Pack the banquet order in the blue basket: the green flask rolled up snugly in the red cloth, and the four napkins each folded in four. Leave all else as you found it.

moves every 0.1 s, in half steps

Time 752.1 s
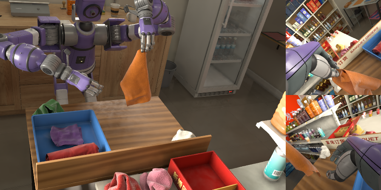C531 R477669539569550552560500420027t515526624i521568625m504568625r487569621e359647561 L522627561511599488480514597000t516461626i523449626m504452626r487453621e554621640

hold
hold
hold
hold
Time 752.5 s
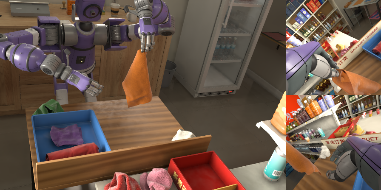C531 R477669539569550552560500420027t515526624i521568625m504568625r487569621e359647561 L522627561511599488480514597000t516461626i523449626m504452626r487453621e554621640

hold
hold
hold
hold
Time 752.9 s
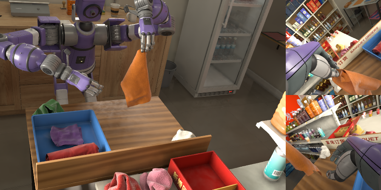C531 R477669539569550552560500420027t515526624i521568625m504568625r487569621e359647561 L522627561511599488480514597000t516461626i523449626m504452626r487453621e554621640

hold
hold
hold
hold
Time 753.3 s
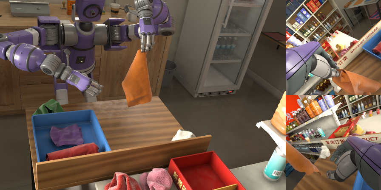C531 R477669539569550552560500420027t515526624i521568625m504568625r487569621e359647561 L522627561511599488480514597000t516461626i523449626m504452626r487453621e554621640

hold
hold
hold
hold
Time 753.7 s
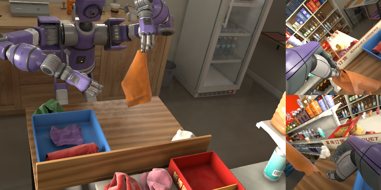C531 R477669539569550552560500420027t515526624i521568625m504568625r487569621e359647561 L522627561511599488480514597000t516461626i523449626m504452626r487453621e554621640

hold
hold
hold
hold
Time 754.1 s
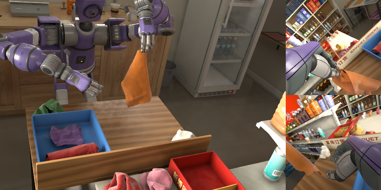C531 R477669539569550552560500420027t515526624i521568625m504568625r487569621e359647561 L522627561511599488480514597000t516461626i523449626m504452626r487453621e554621640

hold
hold
hold
hold
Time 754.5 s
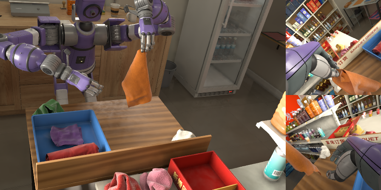C531 R477669539569550552560500420027t515526624i521568625m504568625r487569621e359647561 L522627561511599488480514597000t516461626i523449626m504452626r487453621e554621640

hold
hold
hold
hold
R511496499503506500500 L508500491496490502500
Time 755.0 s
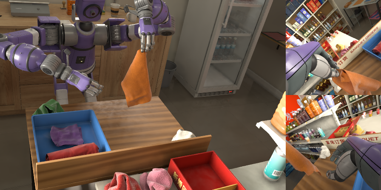C531 R477669539569550552560500420027t515526624i521568625m504568625r487569621e359647561 L522627561511599488480514597000t516461626i523449626m504452626r487453621e554621640

R522492496503514500500 L517502480493480505500
R530490496504518498500 L522504477492474506500
R530490496504518498500 L522504477492474506500
R527490497504518498500 L520504477492476506500
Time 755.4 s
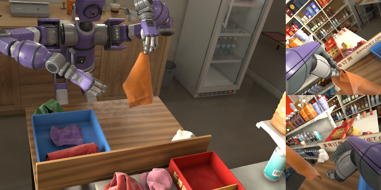C531 R482668538575548545551502414027t515526624i521568625m504568625r487569621e362640560 L526627557509598485464517592000t516461626i523449626m504452626r487453621e553621638

R527488497504518501500e528442501 L518504476493474508500
R527488497506518500500e524470497 L520504477495474506500
R528490495506518500500e520508489 L520504477493476505500
R529490494504518498500e519526484 L521506476492476506500
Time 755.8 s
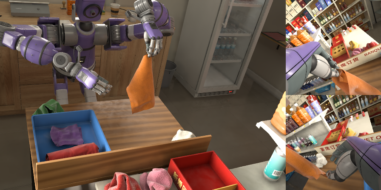C531 R488665537580547538540504409027t515526624i521568625m504568625r487569621e367633559 L530628552508598482447519583000t516460626i523449626m504452626r487453621e552621636

R529490494504518498500e520532483 L521506476492474506500
R528488495504518498500e524526484 L520502477492474506500
R528488495504518498500e525514487 L518502479492476506500
R528488495504520498500 L520504477492474506500
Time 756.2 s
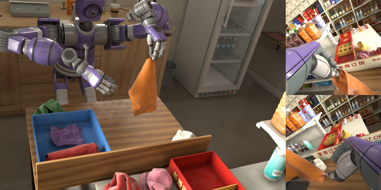C531 R494663536585545528528507404027t515526624i521568625m504568625r487569621e372638556 L534629547506597478432521571000t516460626i523449626m504452626r487453621e550621633

R528490495504518498500 L521506476493474505500
R528488495504518498500 L520504477493474505500e488492484
R530490496504518498500 L518504476492476506500
R528490498504518498500 L520502477492476506500
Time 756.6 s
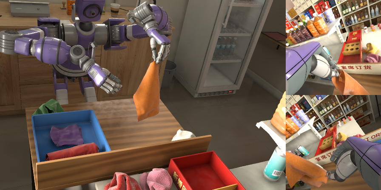C531 R500661535588543518516510402027t515526624i521568625m504568625r487569621e379638554 L538630542507596474420521556000t516460626i523449626m504452626r487453621e548620629

R530490496504518498500 L521504476492476506500
R530490496504518498500 L520504477492474506500
R530490496504518498500 L520504477492474506500
R530490496504518498500 L520504477492474506500
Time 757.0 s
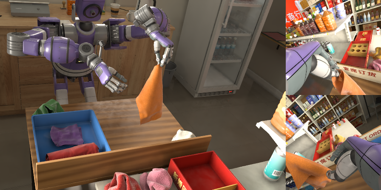C531 R506659534590542508503513401027t515526624i521568625m504568625r487569621e387638552 L543630537507595470410519539000t516460626i523449626m504452626r487453621e545620624

R530490496503518500500e544486498 L518504476492476506500
R530490496504516501500 L518504476493476505500
R530488496504516498500e548496499 L520504477493474505500
R530488496504518498500e548514497 L520504477492474506500
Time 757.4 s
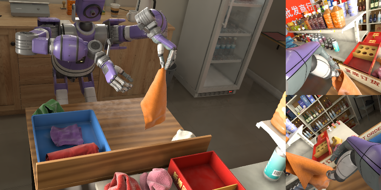C531 R512656532591541499492515402027t515526624i521568625m504568625r487569621e397636552 L547631532509594467404517522000t516460626i523448626m504452626r487453621e541621619

R528492498504518498500 L518504479492476506500
L512504486496486505500
R506498500 L504500495499494502500
hold
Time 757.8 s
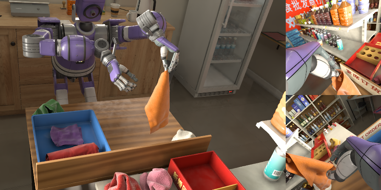C531 R516655532591541492484517403027t515526624i521568625m504568625r487569621e403638552 L549632529509593465401514510000t516460626i523448626m504452626r487453621e538621615

R500500500
hold
hold
L501500498
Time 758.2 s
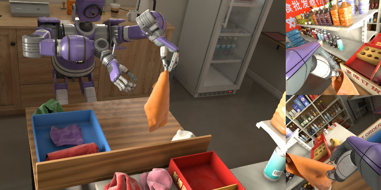C531 R516655532591541492484517403027t515526624i521568625m504568625r487569621e403638552 L549632529509593465401514510000t516460626i523448626m504452626r487453621e538621615

hold
R502500501
hold
hold
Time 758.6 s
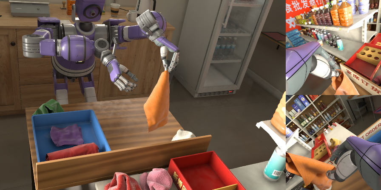C531 R516655532591541492484517403027t515526624i521568625m504568625r487569621e403638552 L549632529509593465401514510000t516460626i523448626m504452626r487453621e538621615

hold
hold
hold
hold
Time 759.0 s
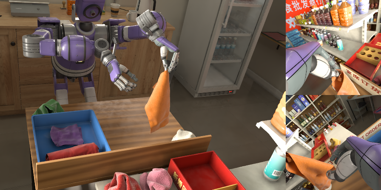C531 R516655532591541492484517403027t515526624i521568625m504568625r487569621e403638552 L549632529509593465402514510000t516460626i523448626m504452626r487453621e538621615

hold
hold
hold
hold
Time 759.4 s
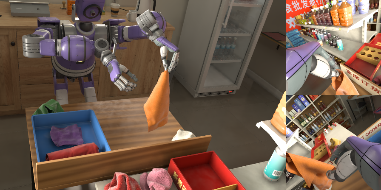C531 R516655532591541492484517403027t515526624i521568625m504568625r487569621e403638552 L549632529509593465402514510000t516460626i523448626m504452626r487453621e538621615

hold
hold
hold
hold
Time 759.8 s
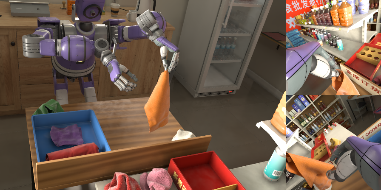C531 R516655532591541492484517403027t515526624i521568625m504568625r487569621e403638552 L549632529509593465402514510000t516460626i523448626m504452626r487453621e538621615

hold
hold
hold
hold
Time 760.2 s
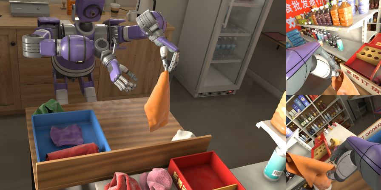C531 R516655532591541492484517403027t515526624i521568625m504568625r487569621e403638552 L549632529509593465402514510000t516460626i523448626m504452626r487453621e538621615

hold
hold
hold
hold
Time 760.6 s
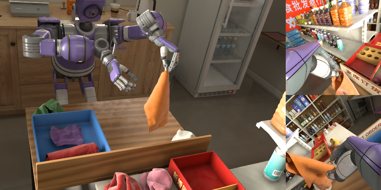C531 R516655532591541492484517403027t515526624i521568625m504568625r487569621e403638552 L549632529509593465402514510000t516460626i523448626m504452626r487453621e538621615

hold
hold
hold
hold
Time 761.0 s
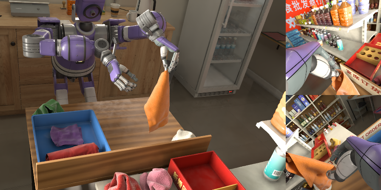C531 R516655532591541492484517403027t515526624i521568625m504568625r487569621e403638552 L549632529509593465402514510000t516460626i523448626m504452626r487453621e538621615

hold
hold
R497506500 L501504498508504497500
R497514500e498520496 L501510496517506496500
R496518502e500530494 L500514494521508494500
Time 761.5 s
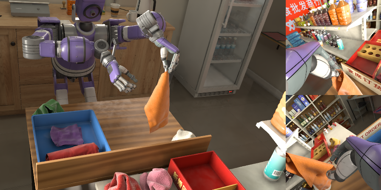C531 R516657532591541492484517403027t515526624i521568625m504568625r487569621e403639551 L549633528510595471402515514000t516460626i523448626m504452626r487453621e536621614

R497518500e501526496 L498514493521508494500
R496516502e503524497 L500516494521508494500
R496518502e500524497 L500516494521506494500
R496518502e500528497 L501516493521506494500
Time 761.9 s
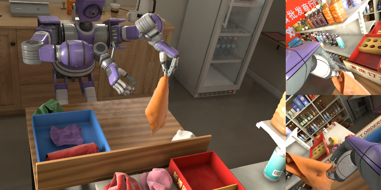C531 R515661532591541492484517403027t515526624i521568625m504568625r487569621e403645551 L550636528513598486404516522000t516460626i523448626m504452626r487453621e532620610

R497518500e497526497 L501512493521508494500
R497518500e501522498 L500516494521508494500
R497514503 L501514496521508494500
R497518503 L501516496521508494500
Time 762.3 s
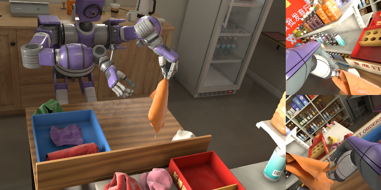C531 R515664533591541492484517403027t515526624i521568625m504568625r487569621e402649550 L550639527517599500406516530000t516460626i523448626m504452626r487453621e527621606

R496516502e503522500 L501514493521508494500
R496518502e503528500 L501516493521506494500
R496518502e500528500 L500516494521506494500
R497516500e497520500 L500514494519508493500
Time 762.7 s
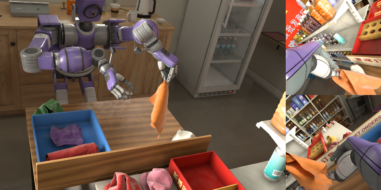C531 R514668533591541492484517403027t515526624i521568625m504568625r487569621e402654550 L550642526521597513408515536000t516460625i523448626m504452626r487453621e520622602

R499516502 L500514494519508493500
R499512502
L498504499504502498500
hold
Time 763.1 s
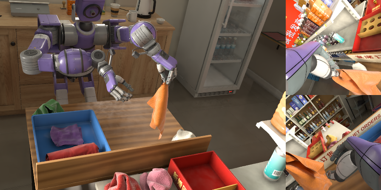C531 R514670533591541492484517403027t515526624i521568625m504568625r487569621e401656550 L550644526524595520410514540000t516460625i523448626m504452626r487453621e516623599

L500500500
hold
hold
hold
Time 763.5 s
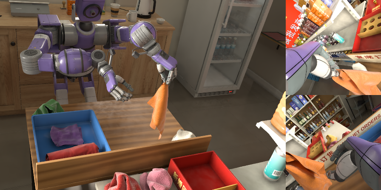C531 R514670533591541492484517403027t515526624i521568625m504568625r487569621e401656550 L550644526524595520410514540000t516460625i523448626m504452626r487453621e516624599

hold
hold
hold
hold
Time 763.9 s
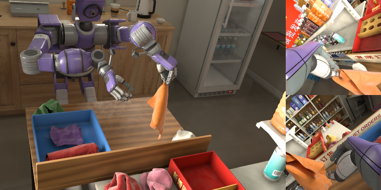C531 R514669533591541492484517403027t515526624i521568625m504568625r487569621e401656550 L550644526524595519410514540000t516460625i523448626m504452626r487453621e516624599

L500500500502500501500
hold
hold
hold
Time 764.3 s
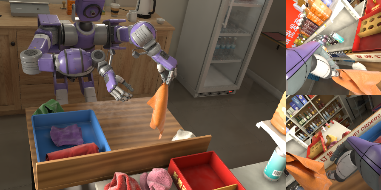C531 R514669533591541492484517403027t515526624i521568625m504568625r487569621e401656550 L550644526523595520410514540000t516460625i523448626m504452626r487453621e515624599

hold
hold
hold
hold
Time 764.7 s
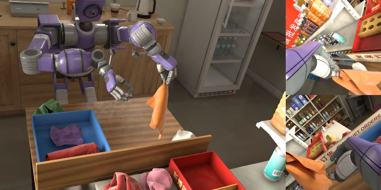C531 R514669533591541492484517403027t515526624i521568625m504568625r487569621e401656550 L550644526523595520410514540000t516460625i523448626m504452626r487453621e515624599

hold
hold
hold
hold
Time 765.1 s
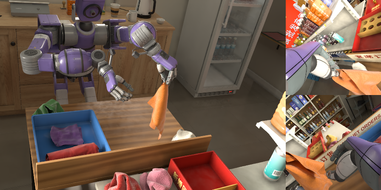C531 R514669533591541492484517403027t515526624i521568625m504568625r487569621e401656550 L550644526523595520410514540000t516460625i523448626m504452626r487453621e515624599

R503500500500502500500
R516504503497506500500e527516502
R530508508493512499500e550532506
R539510510490514499500e560542510
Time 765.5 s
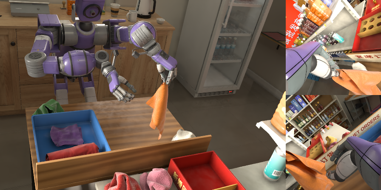C531 R518670534590540486479514403027t515526624i521568625m504568625r487569621e406659550 L550644526523595520410514540000t516460625i523448626m504452626r487453621e515624598

R540510508490514499500e562542514
R536510507490514499500e559542517
R534510506490516499500e560538520
R531510503491516498500e554526520
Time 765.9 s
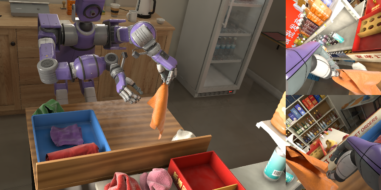C531 R525672535588539474469508405027t515526624i521568625m504568625r487569621e418667554 L550644526523595520410514540000t516460625i523448626m504452626r487453621e515624598

R530510502491514498500
R526510501493510499500
R524512500
R524510497
